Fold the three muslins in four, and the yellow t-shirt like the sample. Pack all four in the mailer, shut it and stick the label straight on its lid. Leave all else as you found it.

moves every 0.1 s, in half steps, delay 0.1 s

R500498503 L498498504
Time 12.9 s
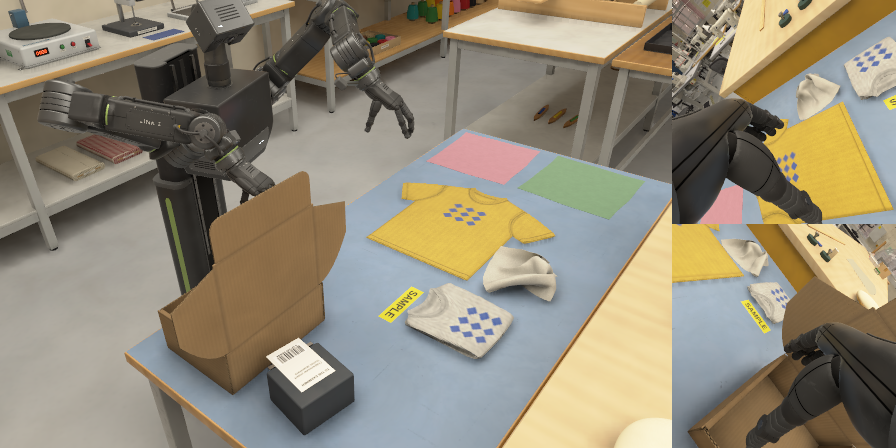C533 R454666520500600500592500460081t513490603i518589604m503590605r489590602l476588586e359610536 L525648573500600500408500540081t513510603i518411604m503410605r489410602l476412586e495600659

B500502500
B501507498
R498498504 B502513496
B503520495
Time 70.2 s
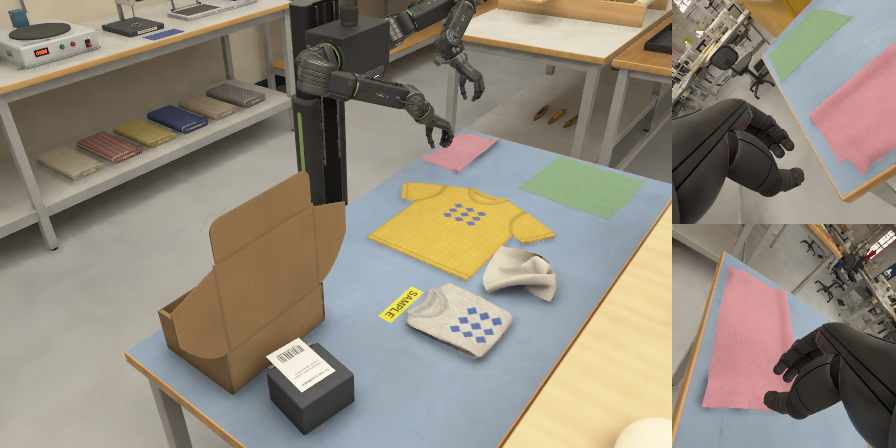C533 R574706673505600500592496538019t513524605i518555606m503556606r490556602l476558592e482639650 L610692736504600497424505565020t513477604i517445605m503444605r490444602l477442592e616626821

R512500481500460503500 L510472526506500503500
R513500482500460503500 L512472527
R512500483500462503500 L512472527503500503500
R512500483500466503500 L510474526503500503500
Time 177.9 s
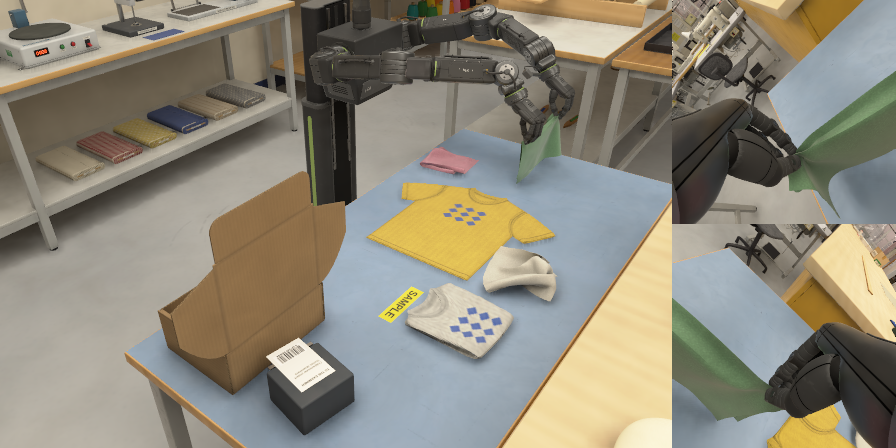C533 R631685632500600500576500435000t514527604i516539604m504537605r489538602l477540592e539638660 L664685672500600500424500565000t516465603i518452605m503462606r489462602l477460591e622636759

R494518500 L494518497
R494524500499502499500 L493524498
R490526507497502497500 L489526505499500499500
R483526514496500496500 L484526512497500497500
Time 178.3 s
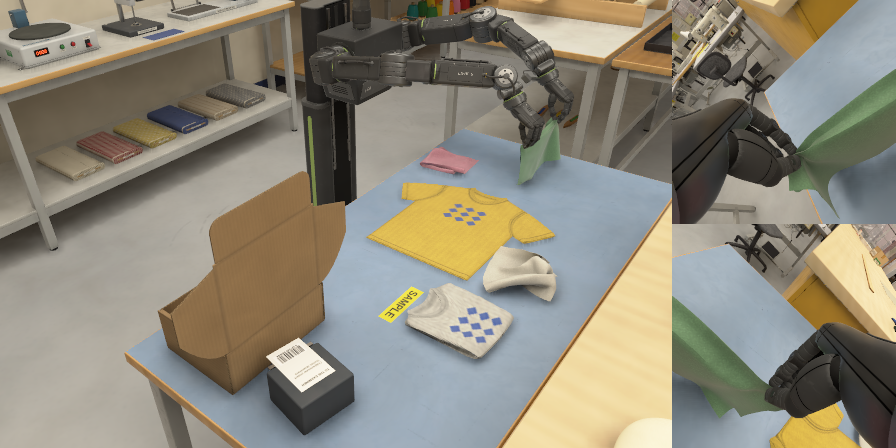C533 R631688631500600500576500434000t514527604i516539604m504537605r489538602l477540592e538640659 L664688671500600500424500565000t516465603i518452605m503462606r489462602l477460591e622637759

R477522519 L480522519496500496500
R474520522497500497500 L475518523496500496500
R472520523497500497500 L472518523496502496500
R474518522496500496500 L474520522496500496500
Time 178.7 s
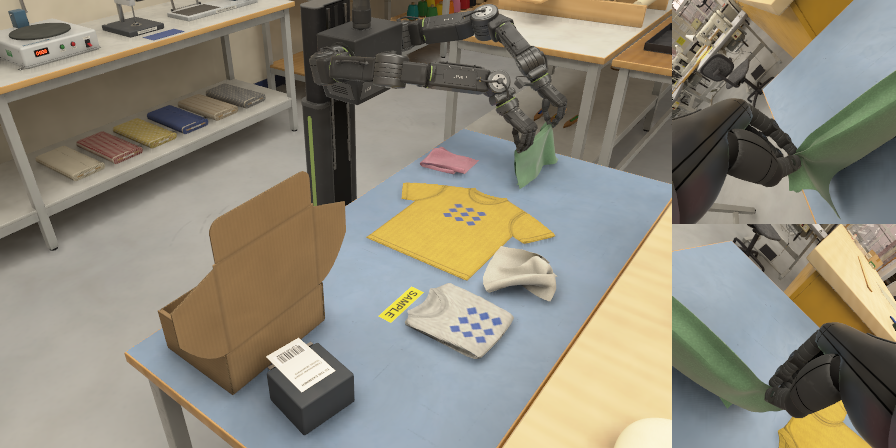C533 R627693634502600497575496434000t514527604i516539604m504537605r489538602l477540592e534639656 L660693674503600497424504565000t516465603i518452605m503462606r489462602l477460591e624637763

R474520522495500494500 L475520523496500496500
R474520522496500493500e481494488 L474520522495500494500e506492521
R475520523496500493500 L475520523495500494500
R474520522495500494500 L474520522495500494500
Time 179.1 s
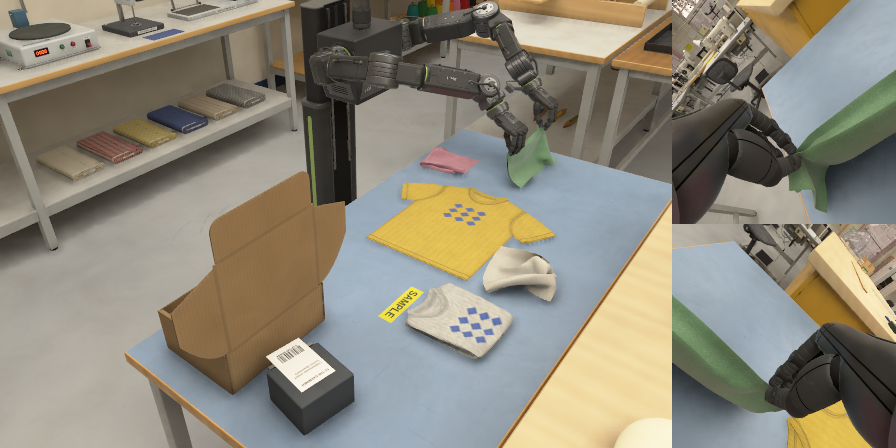C533 R624696637506600495575492434000t514527604i516539604m504537605r489538602l477540592e529638653 L656696677506600495425508565000t516465603i518452605m503462606r489462602l477460591e626636769

R474522522495500494500 L475520520495500494500
R475522520495500494500 L475522520495500494500
R475522520495500494500 L477522522495500494500
R475522523495500494500 L477522522495500494500
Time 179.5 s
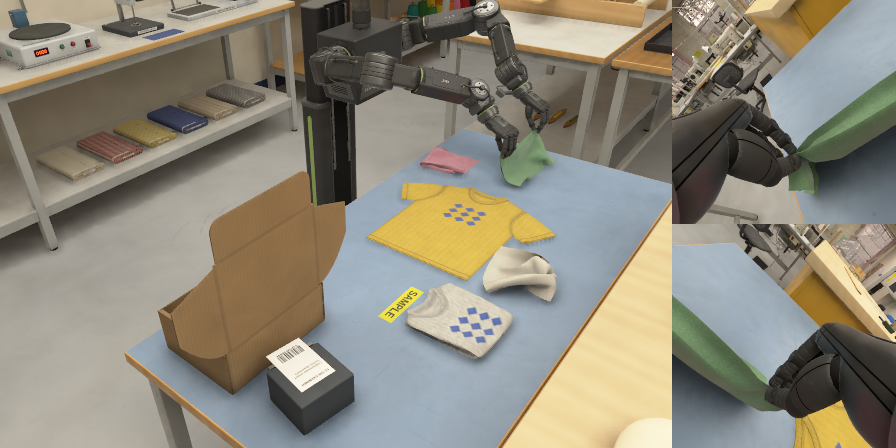C533 R619700641511599491574486435000t514527604i516539604m504537605r489538602l477540592e525637650 L652700681511599491425514565000t516465603i518452605m503462606r489462602l477460591e627635772

R474522522495500494500 L475522520495500494500
R475522520495500494500 L474522522495500494500
R475522520495500494500e492508494 L475522520495500494500
R475522520495500494500e492508494 L477522522495500494500
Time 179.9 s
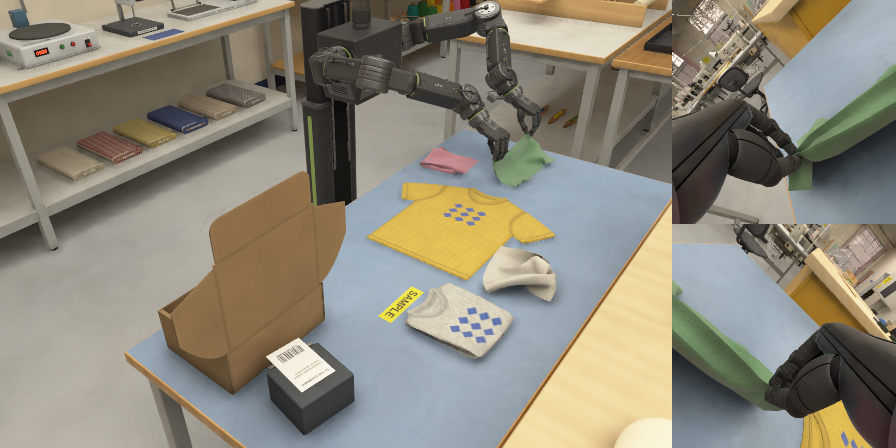C533 R615705645514598487574481435000t514527604i516539604m504537605r489538602l477540592e522639649 L648705685514598487426519564000t516465603i518452605m503462606r489462602l477460591e629637776

R477520522496498493500e492508494 L477522522496500493500
R477522522496500493500e495514494 L475522520496500493500
R475522520495500494500e493518493 L475522520495500494500
R475524520495500494500e493520493 L477524519495500494500
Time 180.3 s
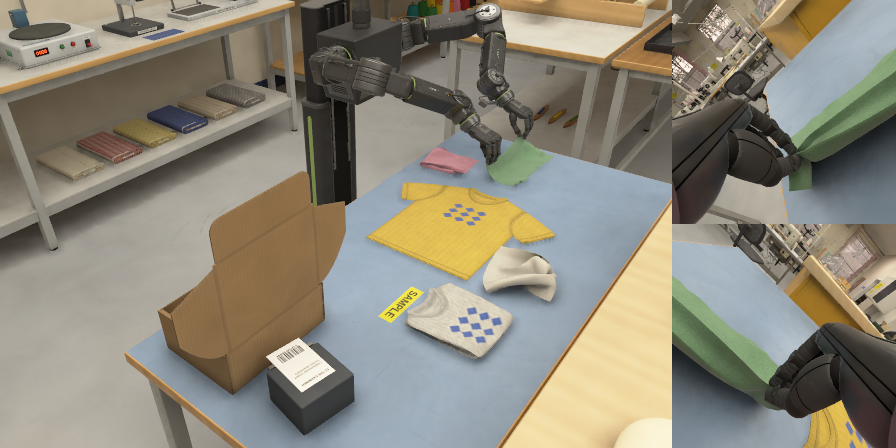C533 R611709648519597484573475436000t514527604i516539604m504537605r489538602l477540592e520640647 L644709688519597484427524563000t516465603i518452605m503462606r489462602l477460591e630640778

R477524519495500494500 L475524520495500494500
R478524521495500494500 L478524521493500493500
R478524518495500494500 L480522519493500493500
R481520518495500494500 L481522518495500494500e503518503
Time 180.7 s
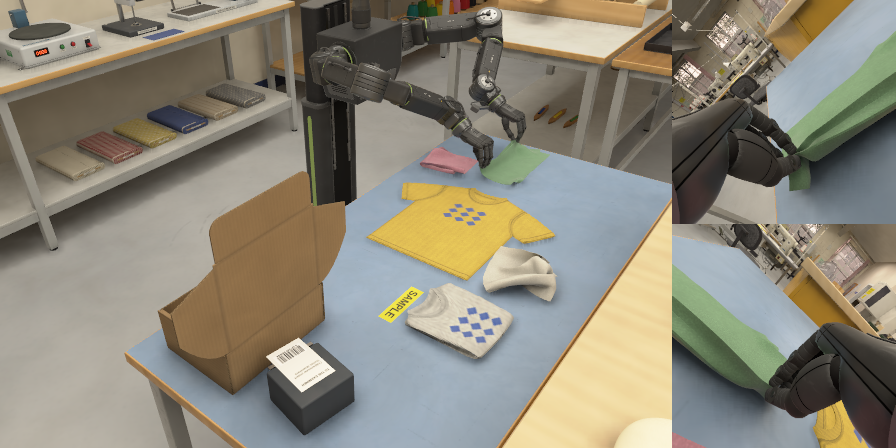C533 R608713651522596481572471437000t514527604i516539604m504537605r489538602l477540592e519644646 L640713691522596481428529563000t516465603i518452605m503462606r489462602l477460591e631643780

R484518515495500494500 L483518514496500496500e500510497
R487512509496500496500 L487514509496500496500e500508497
R491506505 L491506505e500506497
R496502504 Le500506497
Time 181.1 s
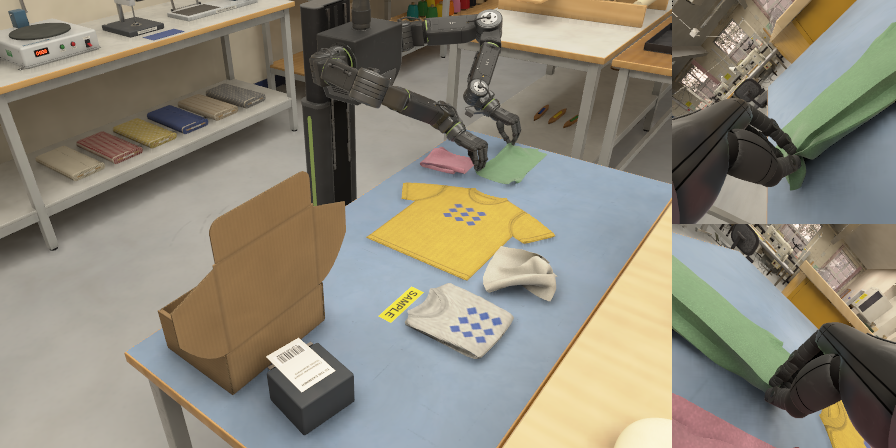C533 R605716654525594478571466438000t514527604i516539604m504537605r489538602l477540592e518647645 L638716694526594478429534561000t516465603i518452605m503462606r489462602l477460591e632646781

hold
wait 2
R496498501r500501500 L497498503t498489496
R494498503t500507498i501499500m500504500r499507501l498506501 L496498504501502501500t498497498i499501499m500497499r499494502l498494502
R493498504501500501500t499496500i502515502m499517501r499517502l498517502 L494498505t497511501i500491500m500487500r499484502l497482502
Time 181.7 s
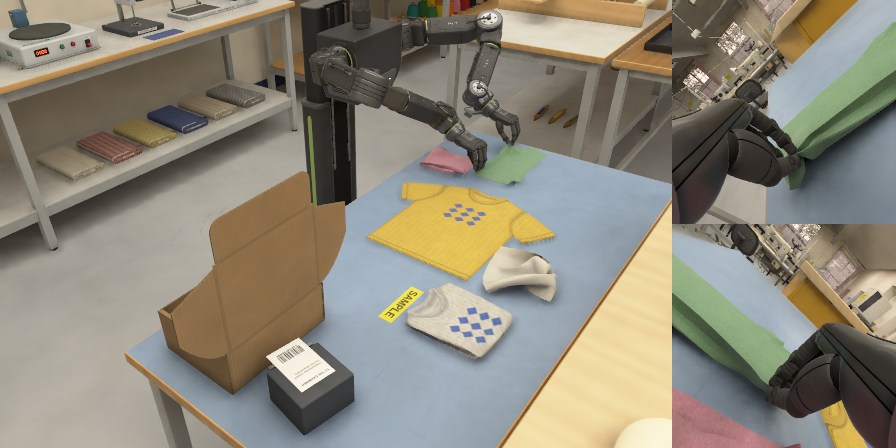C533 R605717654525594478571466438000t514527604i516539604m504537605r489538602l477540592e518647645 L637717694526594477429534561000t516465603i518452605m503462606r489462602l477460591e632646781

R494498505t499487500i501525501m500523501r500525500l499522500 L494498505503500503500t497521501i500484500m500476500r500479501l499477501
R494498505503500503500t499485501m500522500r500517500l502520499 L494498505503500503500t498521502i500485501r500482500l501483499
R494498505i500514499m500514499r501508498 L494498505503500503500m501486500r501491499
R493496507503500503500r501505499 L494498505m501493500r501493499l502494499
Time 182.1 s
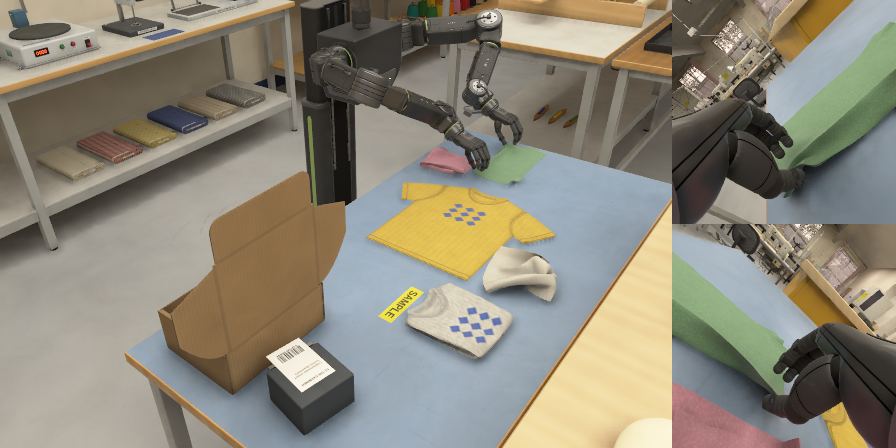C533 R604716655525594478571467438023t513520604i518556606m503556606r489558603l475559593e518647645 L637717694524595478429533562023t513478604i518440605m503444606r488444603l475440593e632646781

R493496507 L494498505503500503500m500497500
R493498504503500503500l500501500 L494496505
R493498504 L494496505503500503500
hold
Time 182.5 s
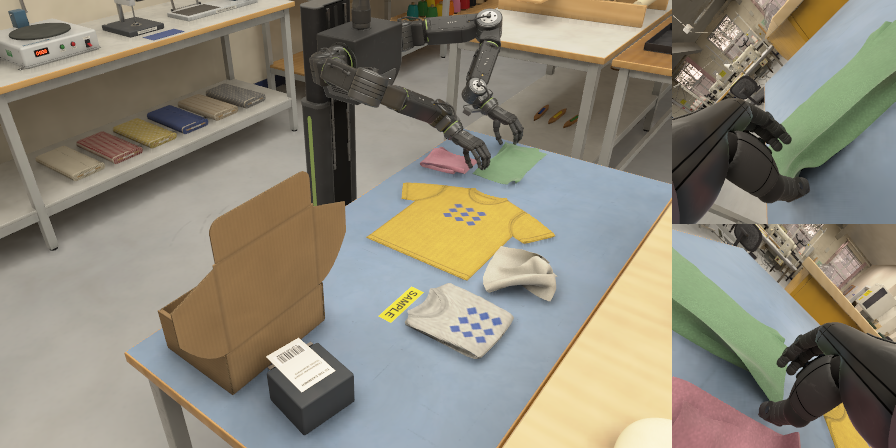C533 R603716656523595480572470437040t512513605i518565605m503566605r490565602l477567592e517646645 L635716695523595480428530563040t513487605i518435606m503435606r489435602l477433592e632645782

hold
hold
hold
R497486503504500504500 L497486503503500503500
R496472501508500509500e497470503 L498470504507500507500
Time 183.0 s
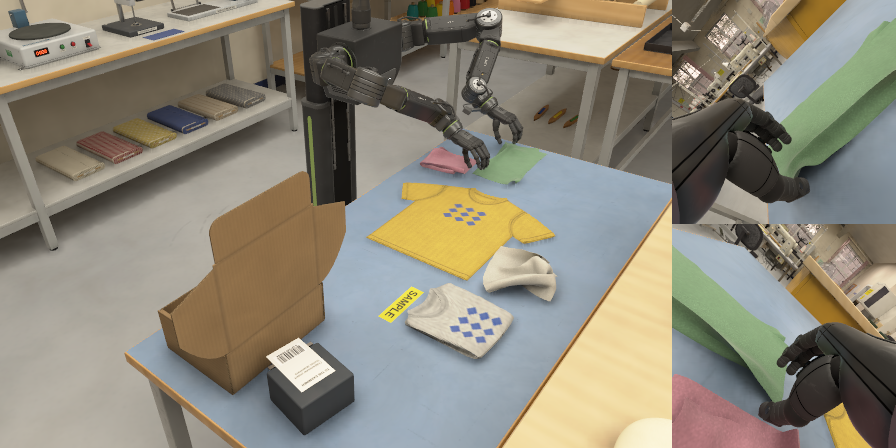C533 R602716656522595480572470437040t512513605i518565605m503566605r490565602l477567592e517646645 L635716696522596481428529563040t513487605i518435606m503435606r490434602l477432592e632645782

R494452500512500513500e489454502 L500452503511500512500
R493438496512500516500e484446504 L503442503514500515500
R493436487514500517500e481452504 L507440502516510515500
R491438476512500516500e473456501 L513444502516520515500
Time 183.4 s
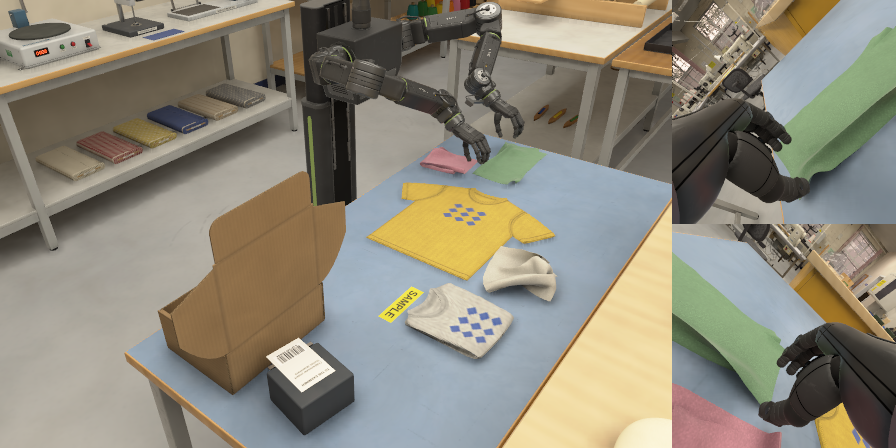C533 R601709656515598486574479436040t512513605i518565605m503566605r490565602l477567592e515639645 L635709696516598486426521564040t513487605i518435606m503435606r490434602l477432592e631639784

R484440460514500515500e466462499 L520450501515526513500
R479440448512500513500e459466497 L527454499514526512500
R476444443511500512500e461474496 L530458500512522510500
R478450444510500510500e466482496 L527462499510520510500
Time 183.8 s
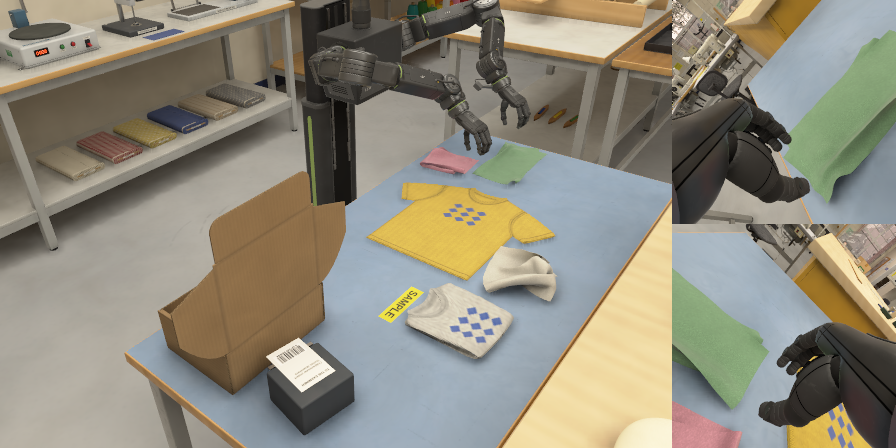C533 R599699650506600495575492435040t512513605i518565605m503566605r490565602l477567592e509632645 L638700697506600495435508575040t513487605i518435606m503435606r490434602l477432592e629631787

R480460453507500507500e476488498 L523470501507516507500
R486470464504500507500 L518476499504512504500
R491482481 L511486500
R495490491 L504492502501504501500
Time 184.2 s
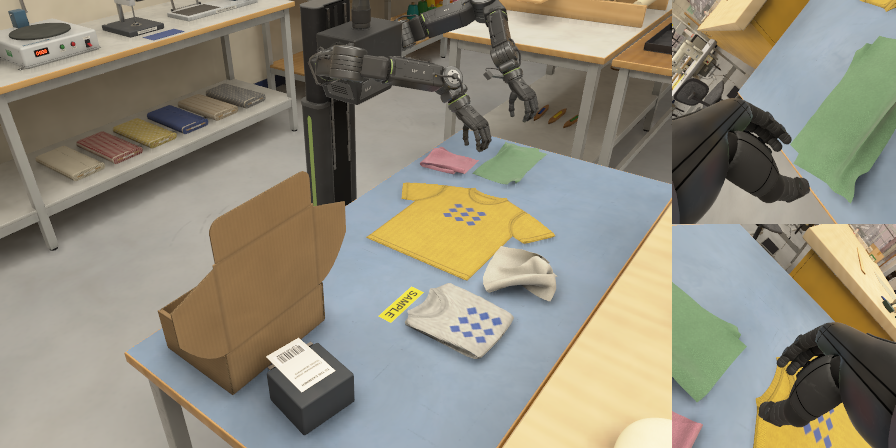C533 R595691641501600500576499434040t512513605i518565605m503566605r490565602l477567592e504629645 L643695696501600500443501582040t513487605i518435606m503435606r490434602l477432592e629629789

R497496500500500500500
hold
hold
L504508493500496500500t500496500i500504500m500503500r500503500l500502500
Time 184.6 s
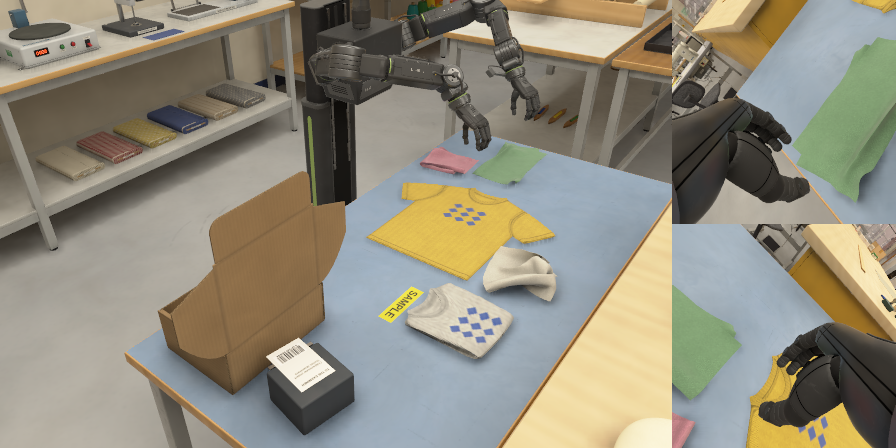C533 R595690640500600500575500434040t512513605i518565605m503566605r490565602l477567592e503629645 L644694696500600500444500583040t513487605i518435606m503435606r490434602l477432592e629629789

L512518483500492500500t500494500i500507500m500506500r500505500l500504500
L519528474499490499500t500494500r500505500e499512458
L527536467499486499500t500497500i500502500m500502500r500505500l500504500
L531544460499482499500t500494499i500504499m500502499l500505500
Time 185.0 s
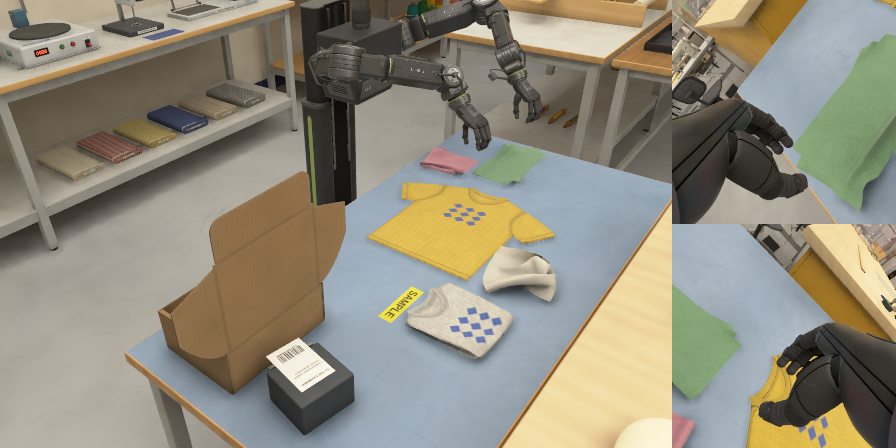C533 R595690640500600500576500434040t512513605i518565605m503566605r490565602l477567592e503629645 L646697694500600500441500581029t513482605i518441606m503440606r490439602l477436592e629630785

L535550456499478499500t500498500i500501500m500502500l500501500
L535554456499476499500t500496499i500503499l500502500
L534556460499474499500t500501500i500499500
L525556468499478499500t500501500
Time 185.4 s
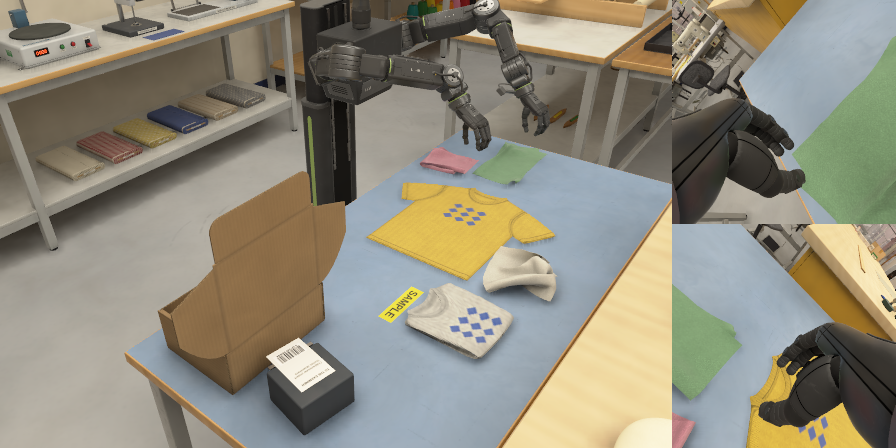C533 R595690640500600500576500434040t512513605i518565605m503566605r490565602l477567592e503629645 L652706686500600500432500573023t513478604i517443605m503442605r490442602l477439592e628636774

L516554479499486499500e497554462
L509548489499492499500
L507540496
L503526500
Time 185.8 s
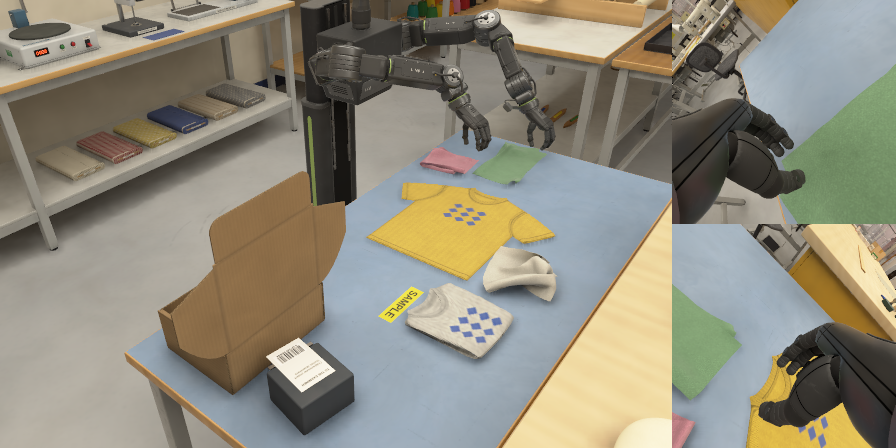C533 R595690640500600500576500434040t512513605i518565605m503566605r490565602l477567592e503629645 L656715681500600500425500566024t513479604i518443605m503442605r490442602l477440592e627644767

hold
L499502501
hold
hold
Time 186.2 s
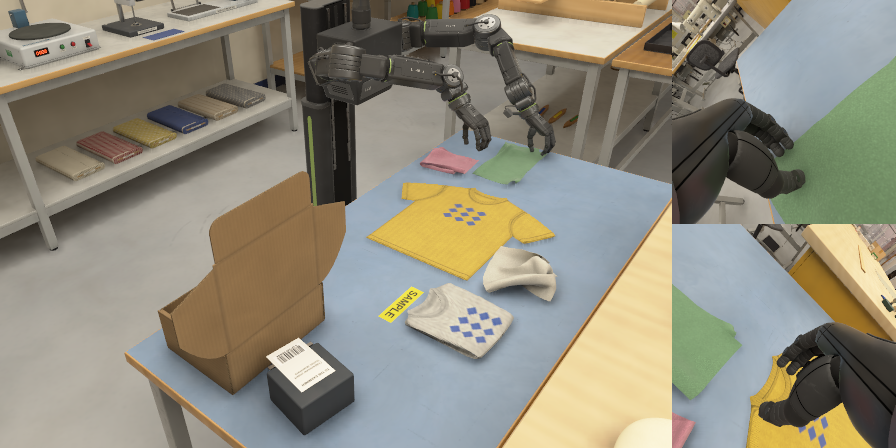C533 R595690640500600500576500434040t512513605i518565605m503566605r490565602l477567592e503629645 L656719681500600500424500565024t513479604i518443605m503442605r490442602l477440592e627646766

hold
L500502503
L499506501
L499510501
L499510501
L498510504
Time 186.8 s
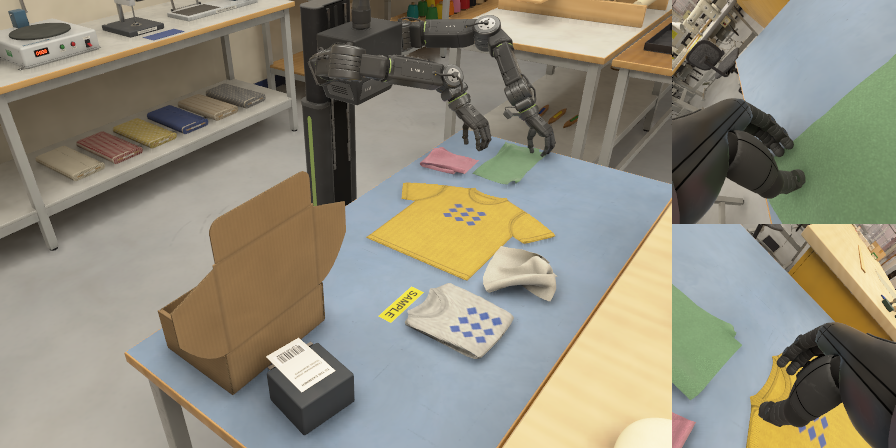C533 R595690640500600500576500434040t512513605i518565605m503566605r490565602l477567592e503629645 L656720681500600500424501565024t513479604i518443605m503442605r490442602l477440592e627647766

L500512503
L500510503
hold
L500508503
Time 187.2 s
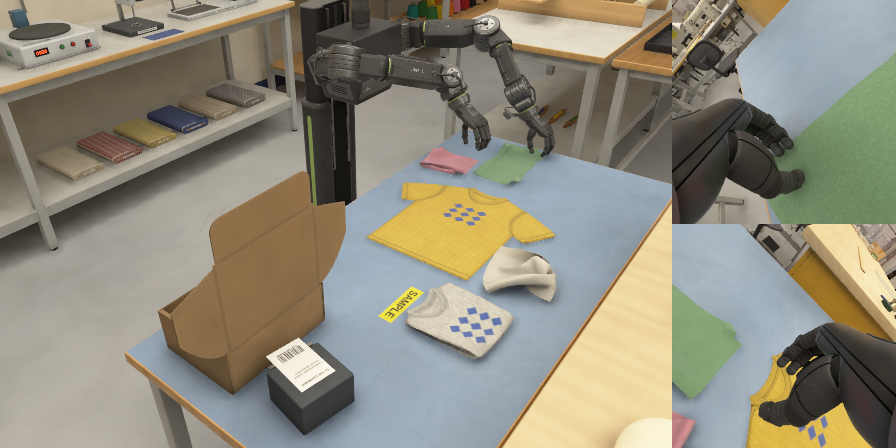C533 R594690640500600500576500434040t512513605i518565605m503566605r490565602l477567592e503629645 L656720681500600499424501565024t513479604i517443605m503442605r490442602l477440592e627647766

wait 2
Lt500497501i500505500m500505500r500506500l500505500
L498508504
L497508506t500496500i500505500m500505500r500506500l500505500
L497508506t500495500i500505500m500505500r500506500l500506500
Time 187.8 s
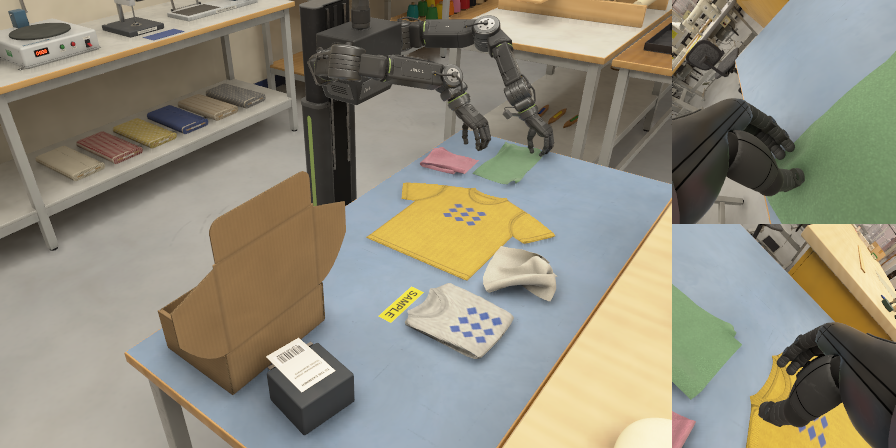C533 R594690640500600500576500434040t512513605i518565605m503566605r490565602l477567592e503629645 L656720681500600500424500565018t512477605i517447605m503447605r490447603l477445592e627647766

L497508506t500495500i500505500m500505500r500506500l500506500
L496508507t500495500i500505500m500505500r500506500l500506500
L496508507t500494500i500506500m500505500r500506499l500506500
L496508507t500494500i500506500m500506500r500506499l500506500
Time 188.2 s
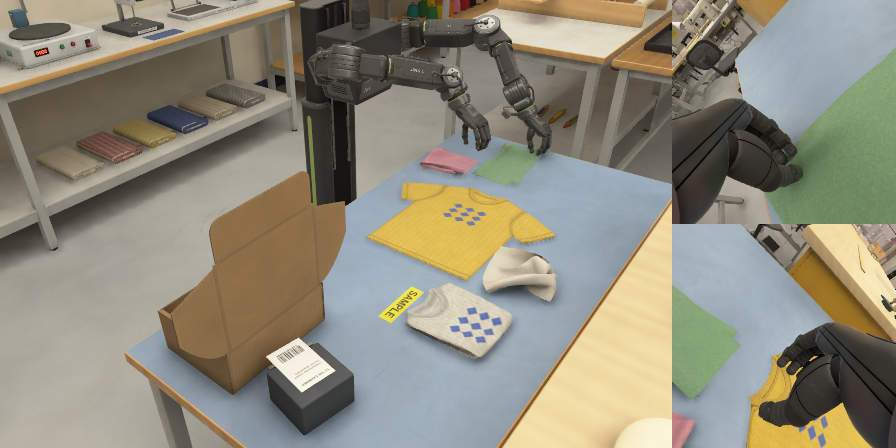C533 R594690640500600500576500434040t512513605i518565605m503566605r490565602l477567592e503629645 L655720681500600499424500565009t512473605i517452606m503452605r489453603l476451592e627647767

Lt500494500i500507499m500506500r500506500l501506500
Li500508498m500506500r500505500l501506499
Lt500496499i500504499m500503499
Lt501489497i499507498m501504498
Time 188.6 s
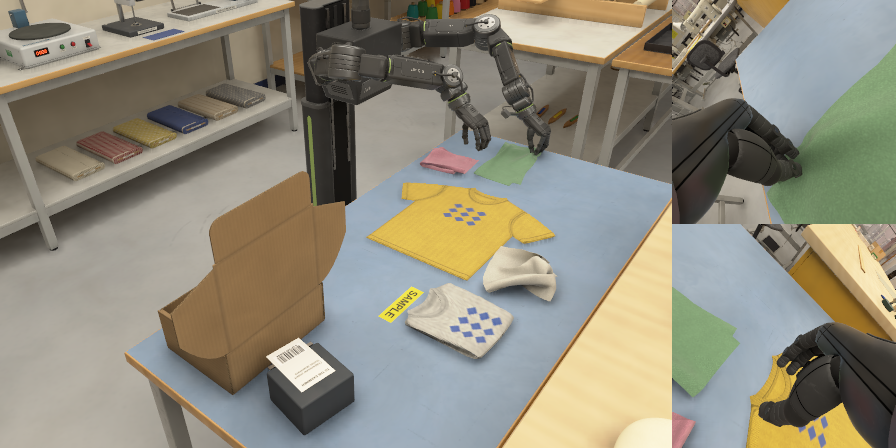C533 R594690640500600500576500434040t512513605i518565605m503566605r490565602l477567592e503629645 L655720682500600499424501565001t513471606i518456606m503457607r489461602l477459592e628647767

Lt501483494i499510496m501505497
Lt502479493i499512496m501506497
hold
hold
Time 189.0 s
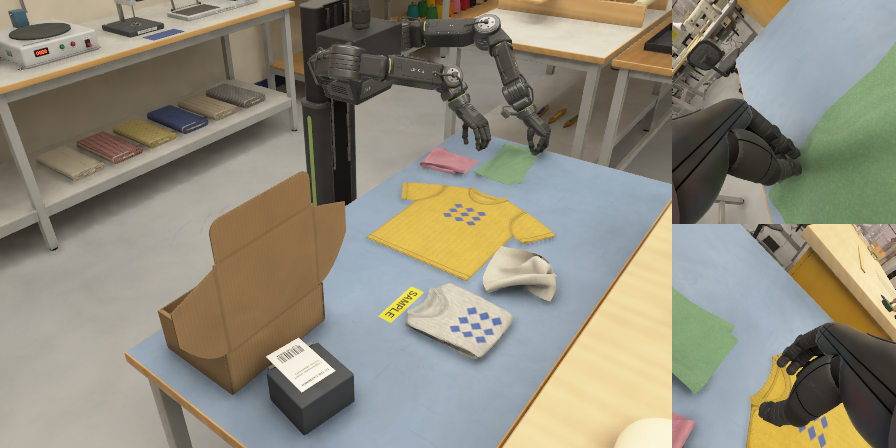C533 R594690640500600500576500434040t512513605i518565605m503566605r490565602l477567592e503629645 L655720682500600499424501565000t513468605i519458606m504457606r489462602l477461591e628647767

Lt502482493m500507497
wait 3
L497500503
L496498504
L493492507501502501500i497509496
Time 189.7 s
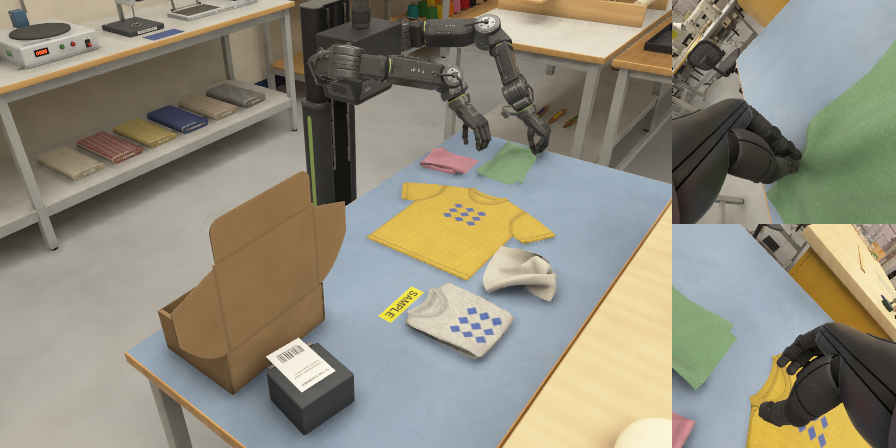C533 R594690640500600500576500434040t512513605i518565605m503566605r490565602l477567592e503629645 L655720682500600499424501565000t511466605i520460605m503458606r489462602l477461591e628647767

L491486508
L488480511
L488476511501500501500
L487474512
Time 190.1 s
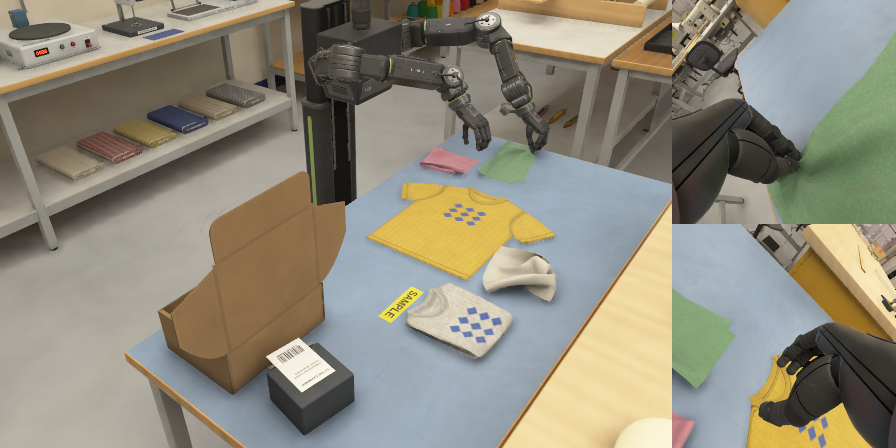C533 R595690640500600500576500434040t512513605i518565605m503566605r490565602l477567592e503629645 L653717683500600500425500566000t511466604i519459605m503458606r489462602l477461591e628645769

L485476514500496500500
L485476514500496500500
L485478516500496500500
L484480518500496500500
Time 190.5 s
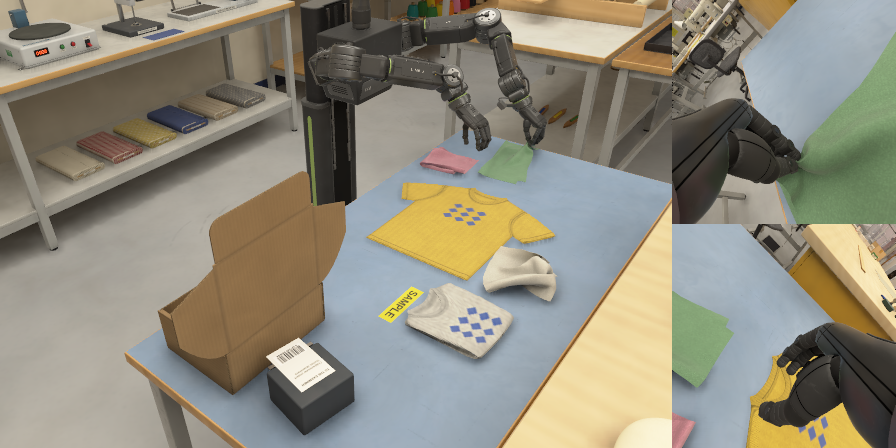C533 R595690640500600500576500434040t512513605i518565605m503566605r490565602l477567592e503629645 L651713685500600500423500564000t511466604i519459605m503458606r489462602l477461591e629642771

L484480518500496500500
L485482516
L485484514501498501500
L488486511
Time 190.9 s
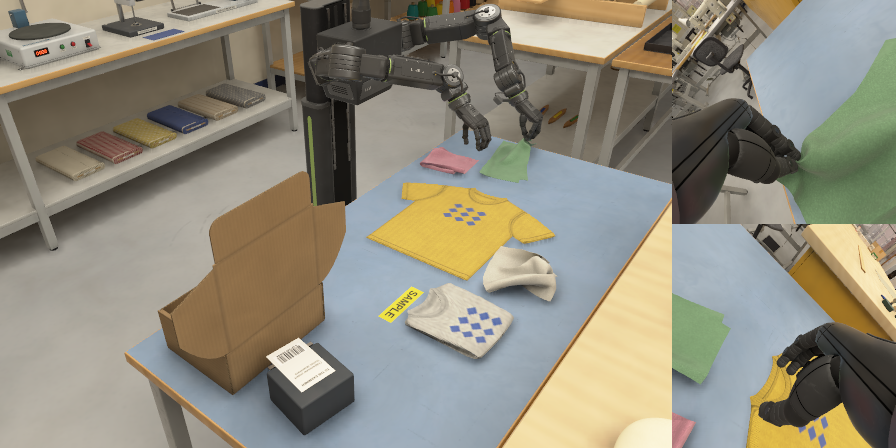C533 R595690640500600500576500434040t512513605i518565605m503566605r490565602l477567592e503629645 L649710688500600500422500563000t511466604i519459605m503458606r489462602l477461591e629640774

L491488508500498500500
hold
L496498504
Le497494494
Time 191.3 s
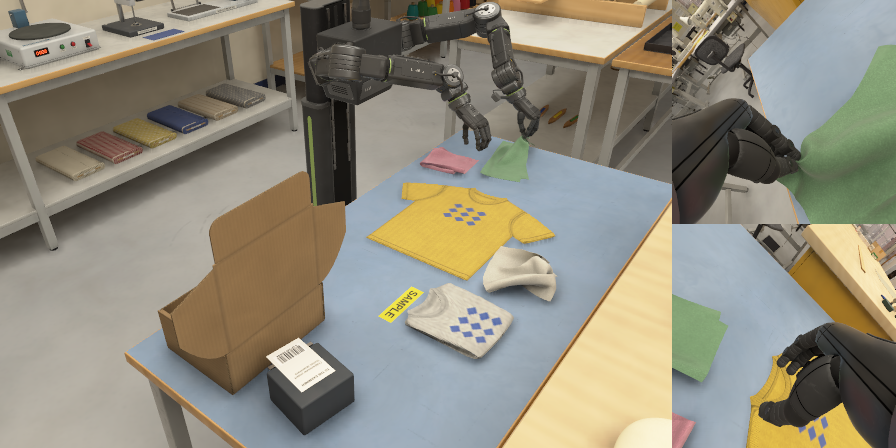C533 R595690640500600500576500434040t512513605i518565605m503566605r490565602l477567592e503629645 L647708689500600500422500562000t511466604i519459605m503458606r489462602l477461591e629638776

hold
hold
hold
R508502503500498500500t500504500i500497500m500498500r500497500l500499500 L501500499
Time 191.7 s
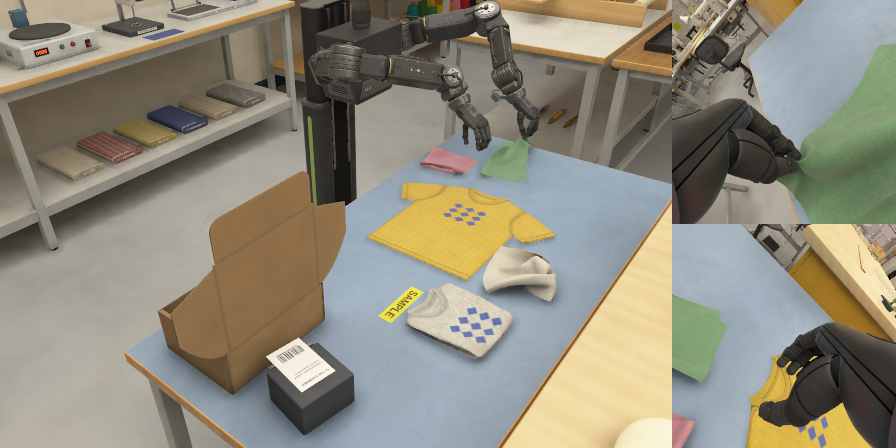C533 R595690640500600500576500434040t512513605i518565605m503566605r490565602l477567592e503629645 L647708689499600500421500562000t511466604i519459605m503458606r489462602l477461591e629637775

R518508505500496500500t500506500i500495500m500495500r500495500l500497500 L506502495
R529512508499492499500r500495500 L510506490
R536516510499490499500t500505500i500496500m500496500r500495500l500497500 L513510488
R545520513499490499500t500504500i500496500m500496500l500497500 L516512488
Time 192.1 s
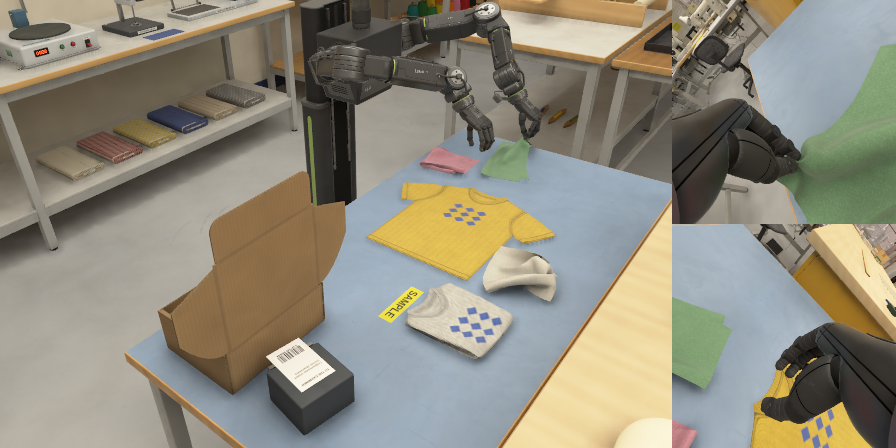C533 R598692640500600500578500437030t513518605i518561605m503561605r490561602l477565592e506629645 L649709688499600500422499562000t511466604i519459605m503458606r489462602l477461591e629638774

R549524512499488499500t500503499i500499500m500499500l500495500 L517512486500498497500
R552526512500486497500t501508498i500496499m500498500r500499500 L517512486
R551528510500486497500t500501500i499500500m501500500 L516514485
R551530507500486497500t500505499i500498500m500499500 L515514486
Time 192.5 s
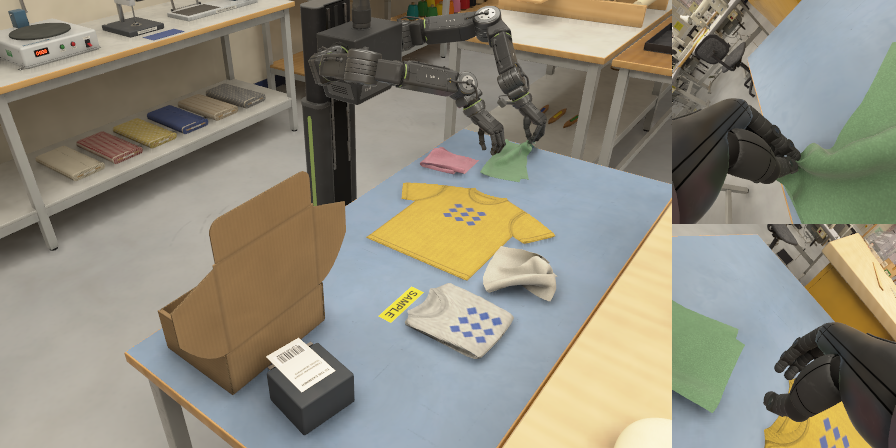C533 R608696642500600500582500443021t513525604i518557605m503559605r490558602l477560592e514633646 L652712685500600501421500561000t511466604i519459605m503458606r489462602l477461591e628640771

R549532506499484499500t499497501i500500501m500499501 L513516488
R548536502499484499500t500502500i500499500m500499500 L510518490499498499500
R547538500499486499500t500496501i500501500m500499500 L509518492499496499500
R542536499500486497500e543532517 L507516493
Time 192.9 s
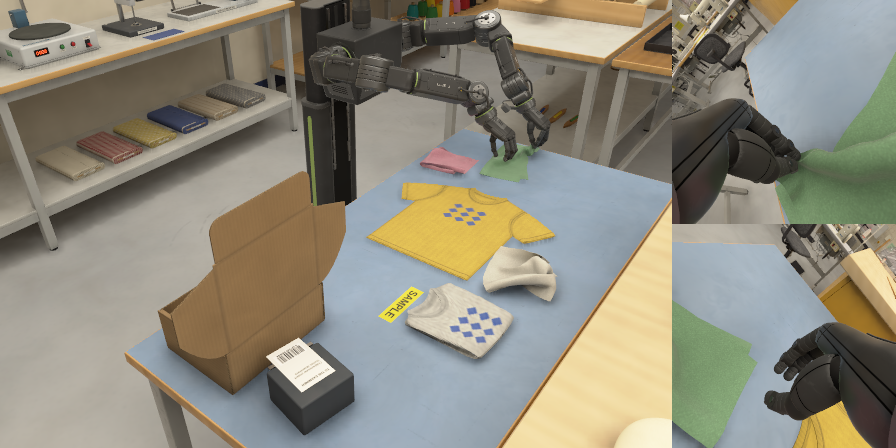C533 R617703643500600500587500451020t513525604i517556605m503558605r490558602l477559592e522638648 L655715683501600500421500561000t511466604i519459605m503458606r489462602l477461591e628643768

R535534497499488499500 L506514495500496500500
R526528495499490499500 L503512497
R517524495500492500500 L500510500
R509514497 L499506501499498499500
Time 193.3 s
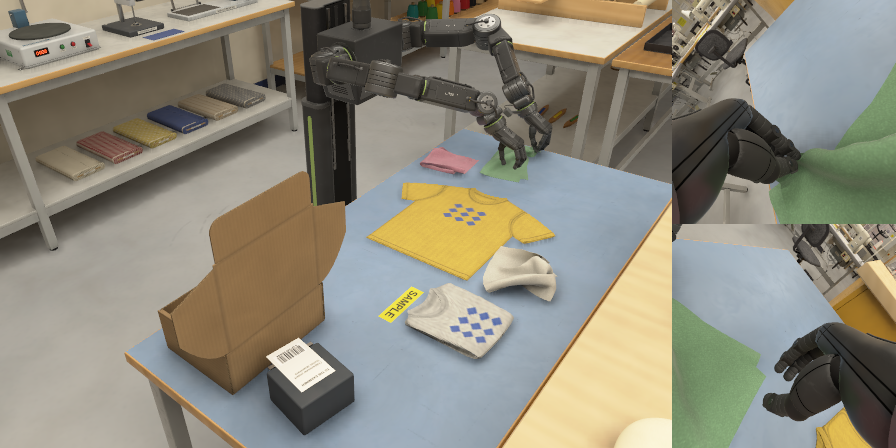C533 R623709642501600500591499458023t513522605i518558605m503557605r490558602l477559592e528643651 L656718681500600500419500559000t511466604i519459605m503458606r489462602l477461591e627646766

Ri500499500
hold
R499498501 L499498501500500500500
hold
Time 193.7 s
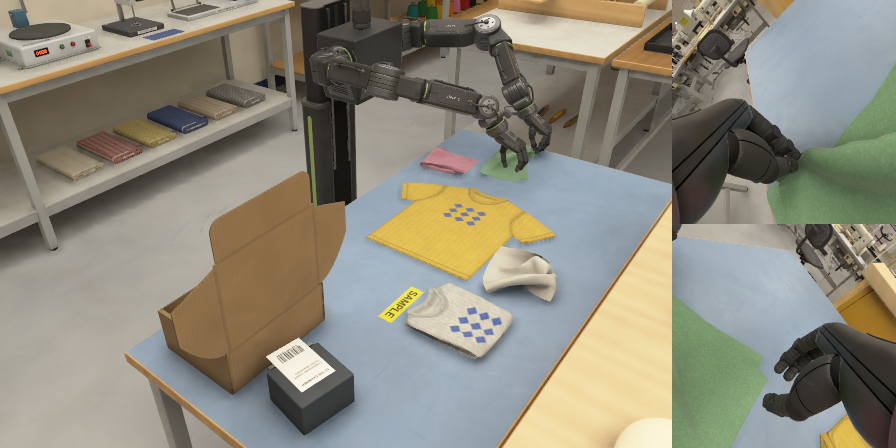C533 R624710642501600500591499459023t513521605i518557605m503557605r490558602l477559592e530645652 L656719681501600500419501559000t511466604i519459605m503458606r489462602l477461591e627646766

hold
hold
L499500501
L499502501
L499504501
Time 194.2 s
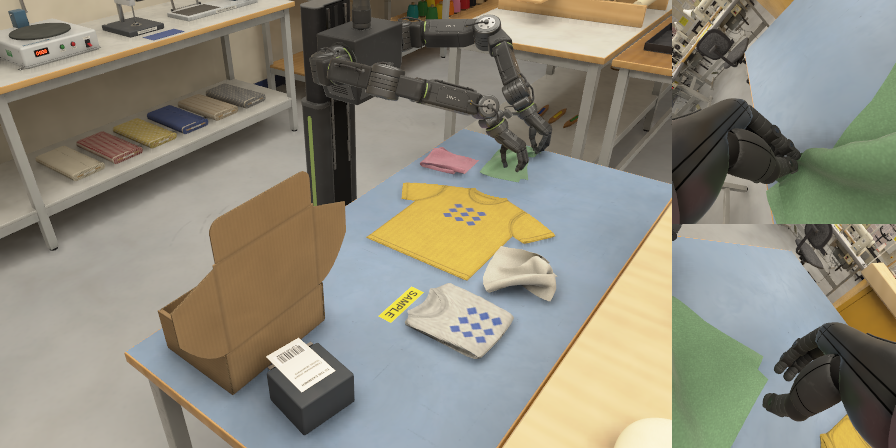C533 R624710641501600500591499459023t513521605i518557605m503557605r490558602l477559592e530645652 L656719681501600500419501559000t511466604i519459605m503458606r489462602l477461591e627646766

L499504501
L499504501
L497504503
hold
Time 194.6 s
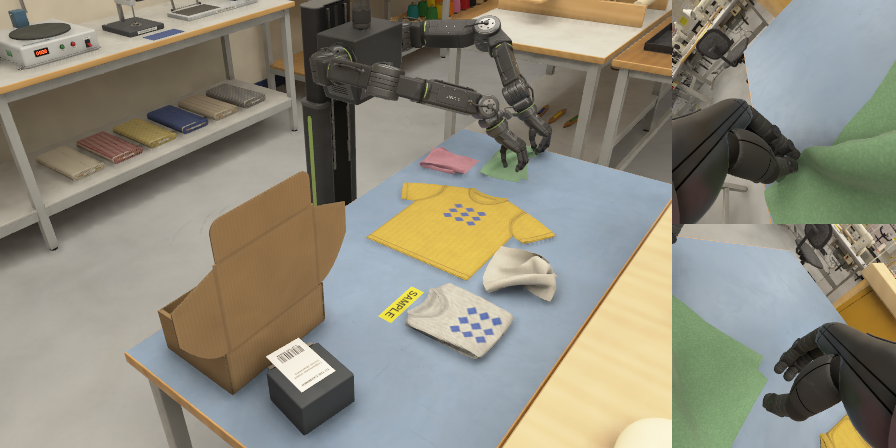C533 R624710641501600500591499459023t513521605i518557605m503557605r490558602l477559592e530645652 L656720681501600500419501559000t511466604i519459605m503458606r489462602l477461591e627647766

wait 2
L500502500t503486495i498507497m501505497r500498501l499498501
L503502500t502498498i499496500m500496499r499490501l498491502
L504502499t502512500i499485501m500486500r499482501l499482501
L504502499t502517500i500482500m501485499r500483500l500482500
